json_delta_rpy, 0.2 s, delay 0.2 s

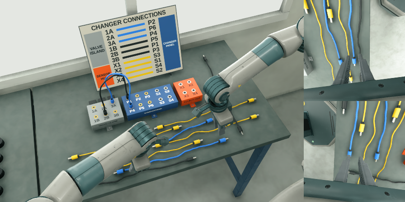R 472 -65 75, -5 -17 -98, 99 -15 -3, 24. L 500 303 72, 20 14 -97, -98 11 -19, 24. Base. Camera 43 413 1053, 55 -25 -80, -46 -89 -4

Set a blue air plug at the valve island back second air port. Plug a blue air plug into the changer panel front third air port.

{"right": {"position": {"x": -4.3, "y": 0.1, "z": -3.6}, "rotation": {"roll": -3.1, "pitch": 0.0, "yaw": -0.4}}, "left": {"position": {"x": 3.4, "y": 6.4, "z": -1.7}, "rotation": {"roll": 3.5, "pitch": -0.7, "yaw": -0.1}}}
